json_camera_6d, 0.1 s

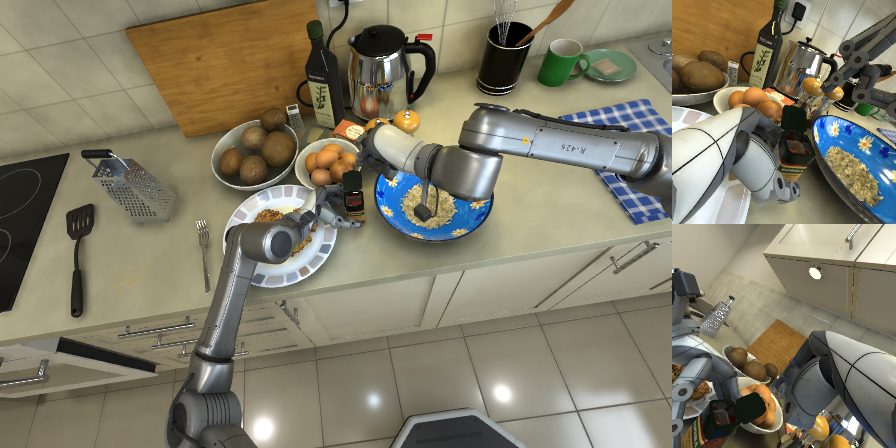R 53 -127 701, -36 7 93, -69 -69 -22, 0, tips 23 48 87, 19 51 134, 7 47 80, -11 43 72. L 41 -33 787, 87 14 47, 17 81 -56, 59, tips 12 -13 134, 25 -88 135, 6 -88 135, -11 -87 131. Camera 708, -13 -50 -86
{"right": {"position": [0.053, -0.127, 0.701], "rotation": [-0.623, 0.724, -0.295, -0.692, -0.686, -0.223], "gripper": 0.000, "thumb": [0.023, 0.048, 0.087], "index": [0.019, 0.051, 0.134], "middle": [0.007, 0.047, 0.080], "ring": [-0.011, 0.043, 0.072]}, "left": {"position": [0.041, -0.033, 0.787], "rotation": [0.462, -0.563, -0.685, 0.167, 0.814, -0.556], "gripper": 0.059, "thumb": [0.012, -0.013, 0.134], "index": [0.025, -0.088, 0.135], "middle": [0.006, -0.088, 0.135], "ring": [-0.011, -0.087, 0.131]}}

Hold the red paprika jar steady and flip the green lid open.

{"right": {"position": [0.068, -0.133, 0.682], "rotation": [-0.622, 0.725, -0.297, -0.694, -0.686, -0.220], "gripper": 0.001, "thumb": [0.023, 0.048, 0.087], "index": [0.019, 0.051, 0.135], "middle": [0.006, 0.047, 0.080], "ring": [-0.011, 0.043, 0.072]}, "left": {"position": [0.031, -0.035, 0.782], "rotation": [0.462, -0.564, -0.684, 0.167, 0.813, -0.557], "gripper": 0.060, "thumb": [0.013, -0.013, 0.134], "index": [0.025, -0.088, 0.135], "middle": [0.006, -0.089, 0.135], "ring": [-0.011, -0.089, 0.131]}}
